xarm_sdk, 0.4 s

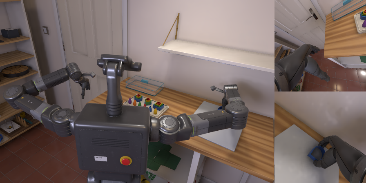R 522 -655 30, 0 0 -100, 87 -49 0, 53, tips 15 11 125, 24 79 125, 6 79 126, -10 41 58, -21 40 52. L 446 270 136, 0 0 -100, -100 0 0, 96, tips 15 12 123, 21 -106 124, 4 -106 125, -13 -107 122, -28 -104 102. Base. Camera -617 -131 758, 87 5 -49, 8 -100 2
right.set_servo_cartesian([521.8, -654.9, 29.9, 179.9, 0.0, 60.4])
right.set_gripper_position(472)
right.move_thumb(15.0, 10.6, 124.5)
right.move_index(24.1, 78.8, 125.3)
right.move_middle(6.2, 79.0, 125.6)
right.move_ring(-9.9, 41.4, 58.1)
right.move_little(-21.5, 40.3, 52.3)
left.set_servo_cartesian([446.5, 270.2, 136.2, -179.9, 0.0, -90.0])
left.set_gripper_position(850)
left.move_thumb(15.1, 12.0, 123.1)
left.move_index(21.1, -105.7, 124.2)
left.move_middle(4.0, -106.2, 125.3)
left.move_ring(-12.5, -106.9, 121.5)
left.move_little(-28.1, -104.4, 102.2)
base.move(0.0, 0.0, 0.0)

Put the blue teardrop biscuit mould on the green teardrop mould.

right.set_servo_cartesian([522.5, -649.3, 79.1, 180.0, -0.1, 61.8])
right.set_gripper_position(342)
right.move_thumb(15.9, 21.2, 123.5)
right.move_index(23.2, 74.5, 125.3)
right.move_middle(6.2, 74.6, 124.7)
right.move_ring(-9.9, 41.9, 58.2)
right.move_little(-21.5, 40.2, 53.9)
left.set_servo_cartesian([446.5, 269.9, 136.2, -180.0, -0.1, -90.0])
base.move(-0.1, 0.0, 0.0)
